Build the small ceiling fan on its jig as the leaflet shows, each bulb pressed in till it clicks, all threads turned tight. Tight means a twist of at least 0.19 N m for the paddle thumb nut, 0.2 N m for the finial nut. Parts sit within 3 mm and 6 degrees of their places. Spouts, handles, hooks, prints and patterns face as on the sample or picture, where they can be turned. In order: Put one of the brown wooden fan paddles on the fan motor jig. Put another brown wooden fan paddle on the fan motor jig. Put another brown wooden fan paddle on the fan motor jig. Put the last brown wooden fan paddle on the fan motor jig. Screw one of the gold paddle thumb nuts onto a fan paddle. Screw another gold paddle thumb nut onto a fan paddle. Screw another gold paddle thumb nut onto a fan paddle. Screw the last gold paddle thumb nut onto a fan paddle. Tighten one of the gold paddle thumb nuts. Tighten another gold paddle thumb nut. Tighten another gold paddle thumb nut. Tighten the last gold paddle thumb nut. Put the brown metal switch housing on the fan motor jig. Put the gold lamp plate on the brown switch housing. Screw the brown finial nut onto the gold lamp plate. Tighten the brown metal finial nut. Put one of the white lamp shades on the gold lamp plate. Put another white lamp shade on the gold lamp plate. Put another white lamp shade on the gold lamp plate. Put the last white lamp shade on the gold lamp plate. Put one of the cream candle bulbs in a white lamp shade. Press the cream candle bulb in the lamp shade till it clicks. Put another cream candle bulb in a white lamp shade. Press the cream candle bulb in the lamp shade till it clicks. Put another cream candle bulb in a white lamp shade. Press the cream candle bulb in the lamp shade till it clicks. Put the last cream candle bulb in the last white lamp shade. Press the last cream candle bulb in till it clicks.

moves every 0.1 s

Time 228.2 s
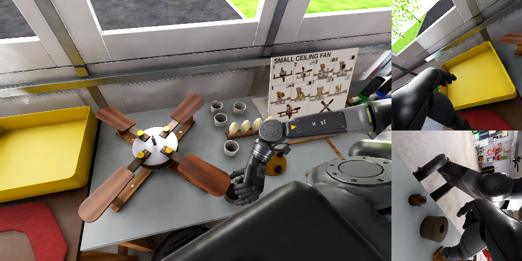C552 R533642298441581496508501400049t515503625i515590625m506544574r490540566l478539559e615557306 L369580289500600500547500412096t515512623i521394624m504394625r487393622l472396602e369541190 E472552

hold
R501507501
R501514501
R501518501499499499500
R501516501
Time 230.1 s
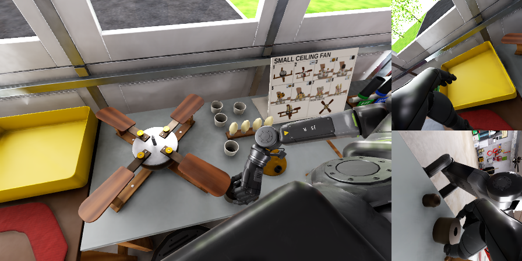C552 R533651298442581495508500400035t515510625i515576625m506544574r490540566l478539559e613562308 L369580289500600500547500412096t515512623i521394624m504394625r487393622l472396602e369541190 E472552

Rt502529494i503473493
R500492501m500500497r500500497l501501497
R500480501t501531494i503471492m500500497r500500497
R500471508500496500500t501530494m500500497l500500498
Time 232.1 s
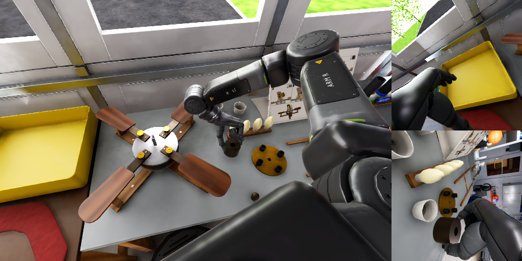C552 R533631336526581448589500545033t515512624i514576625m507545563r490543556l478542551e566552341 L369579289500600500547500412096t515512623i521394624m504394625r487393622l472396602e369540190 E472552

R492492520500461500500e479483504
R490491518500461500500e485489502
R488491517501460500500e488486502
R486492514500460500500
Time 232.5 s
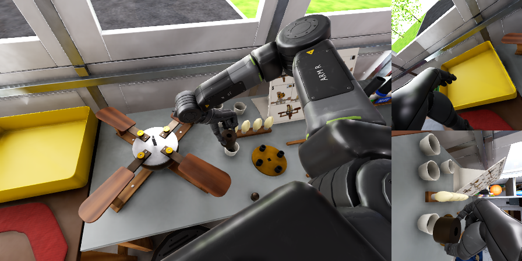C552 R530628344550581469553500585033t515512624i514576625m507545563r490543556l478542551e558546342 L369580289500600500547500412096t515512623i521394624m504394625r487393622l472396602e369540190 E472552

R483489511500461500500
R481489508500461500500
R480490505500461500500e500490499
R480490502500460501500
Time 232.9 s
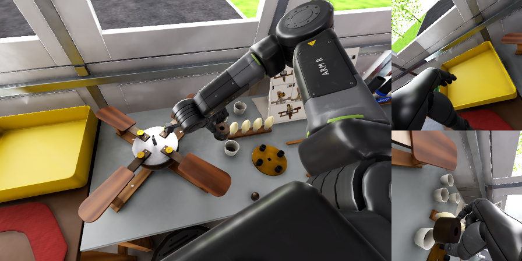C552 R522624349559580498502500600033t515512624i514576625m507545563r490543556l478542551e556541342 L369579289500600500547500412096t515512623i521394624m504394625r487393622l472396602e370540190 E472552

R480490499500461501500
R480490497500461501500
R480491495500461500500e516492497
R479491494500462500500e527504497
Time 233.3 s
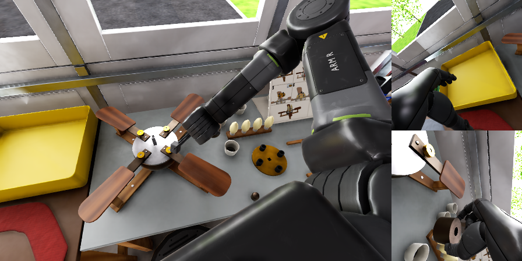C552 R514621349552580529451501587033t515512624i514576625m507545563r490543556l478542551e560537341 L369580289500600500547500412096t515512623i521394624m504394625r487393622l472396602e369541190 E472552

R478491493500464501500e533516495
R471489492500472501500e517515498
R460485490500482501500t500530494i505470492e486504503
R447481488500492501500e454494507
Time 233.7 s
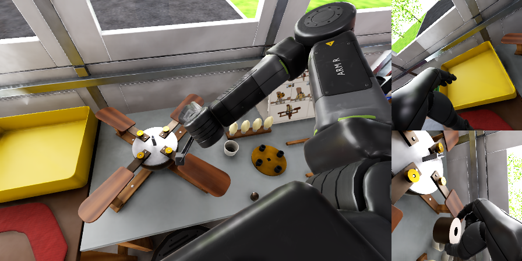C552 R499616346539581544425500566033t514512624i516576625m507545563r490543556l478542551e564541340 L369580289500600500547500412096t515512623i521394624m504394625r487393622l472396602e369541190 E472552

R438479486
R436479486e432485501
R437479486500500500500e433486495
R442482486e441489492
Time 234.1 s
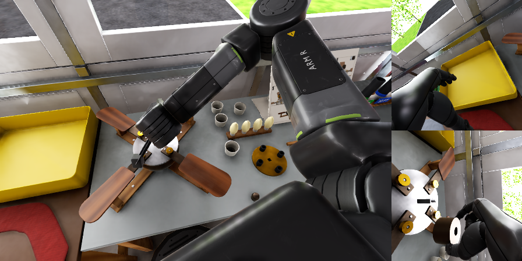C552 R475609340539581545424500565033t513512624i517576626m507545563r490543556l478542551e540536341 L369580289500600500547500412096t515512623i521394624m504394625r487393622l472396602e370541190 E472552

R450487487
R464496491t504530494
R479506495
R491511498
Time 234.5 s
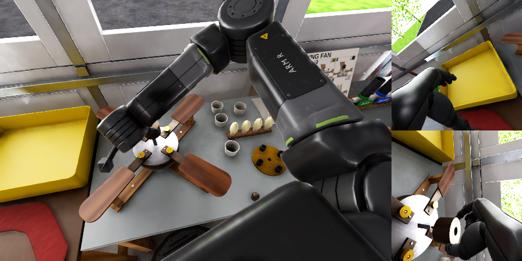C552 R462608337539581545424500565033t514512624i517576626m507545563r490543556l478542551e524536338 L369580289500600500547500412096t515512623i521394624m504394625r487393622l472396602e370541190 E472552

R498508499
hold
hold
hold
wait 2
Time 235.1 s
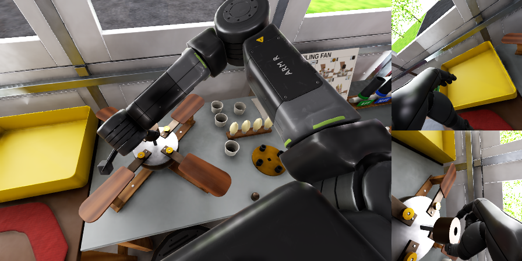C552 R461610337538581545424500565033t515512624i517575626m507545563r490543556l478542551e523537338 L369580289500600500547500412096t515512623i521394624m504394625r487393622l472396602e370541190 E472552

R503498499t504530494i502471491
hold
hold
hold
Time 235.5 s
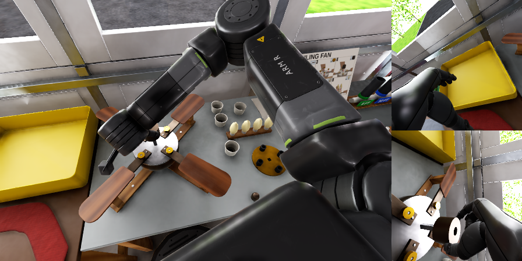C552 R462610337538581545424500565033t517512624i516575625m507545563r490543556l478542551e523537338 L369580289500600500547500412096t515512623i521394624m504394625r487393622l472396602e370541190 E472552

hold
R502500501500500501500
R502501502
R502502501
R502502500
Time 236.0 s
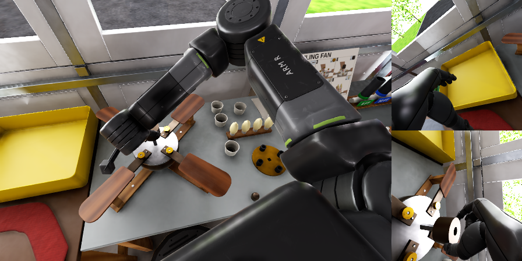C552 R462610338538581545424499565033t517512624i516575625m507545563r490543556l478542551e524537338 L369580289500600500547500412096t515512623i521394624m504394625r487393622l472396602e370541190 E472552

R501502499
R501502499
R501503499
R502504500
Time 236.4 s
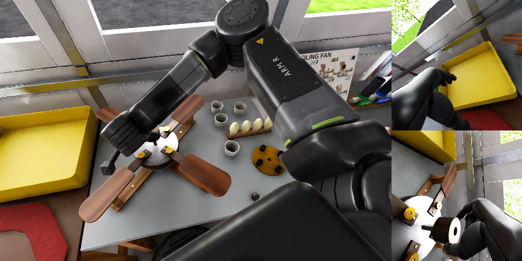C552 R462612337538581545424500565033t517512624i516575625m507545563r490543556l478542551e523538339 L369580289500600500547500412096t515512623i521394624m504394625r487393622l472396602e370541190 E472552

R502505500
R502505500500500501500
R501505499
R501504499
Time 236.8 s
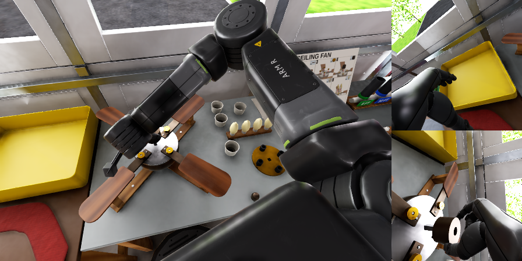C552 R462614338537581545424499565033t517512624i516575625m507545563r490543556l478542551e523540339 L369580289500600500547500412096t515512623i521394624m504394625r487393622l472396602e370541190 E472552

R501504499
R501504500
R501505500
R501505500
